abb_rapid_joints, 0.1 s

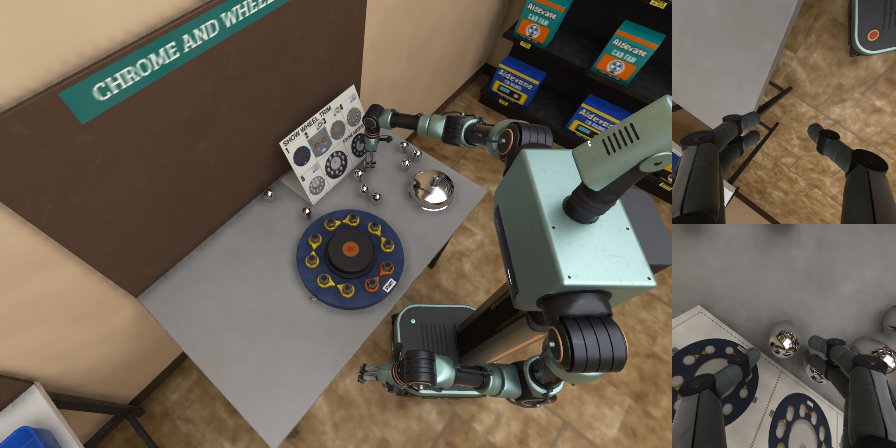R joints 10 49 55 50 -77 -120, 400 -632 67, 0 0 -100, -8 100 0, 52, tips 0 -35 145, 12 34 147, -12 35 147. L joints -12 5 127 4 -94 -12, 413 250 162, 35 0 -94, -91 25 -33, 52, tips 0 35 146, 12 -34 146, -12 -34 146. Torso joints 848. Base. Camera 525 396 1292, 1 -50 -87, -100 -2 0
T_ROB_R: MoveAbsJ [9.8,48.7,55.4,49.7,-76.5,-120.5], vmax, fine, tool0;
T_ROB_R: g_MoveTo 52.5;
T_ROB_R: Set_thumb [0.0,-34.9,145.0];
T_ROB_R: Set_index [11.5,34.4,146.8];
T_ROB_R: Set_middle [-11.5,34.9,146.9];
T_ROB_L: MoveAbsJ [-12.3,4.7,126.8,3.8,-94.1,-11.7], vmax, fine, tool0;
T_ROB_L: g_MoveTo 52.1;
T_ROB_L: Set_thumb [0.0,35.0,145.7];
T_ROB_L: Set_index [11.5,-34.0,146.5];
T_ROB_L: Set_middle [-11.5,-34.4,146.4];
Set_torso [848.2];
Set_base [0.0,0.0,0.0];

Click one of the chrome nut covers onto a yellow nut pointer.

T_ROB_R: MoveAbsJ [13.0,45.4,48.4,46.5,-73.1,-124.1], vmax, fine, tool0;
T_ROB_R: g_MoveTo 53.0;
T_ROB_R: Set_thumb [0.0,-35.2,145.1];
T_ROB_R: Set_index [11.5,34.7,146.8];
T_ROB_R: Set_middle [-11.5,35.2,146.9];
T_ROB_L: g_MoveTo 52.7;
T_ROB_L: Set_thumb [0.0,34.4,145.7];
T_ROB_L: Set_index [11.5,-34.4,146.5];
T_ROB_L: Set_middle [-11.5,-34.3,146.4];
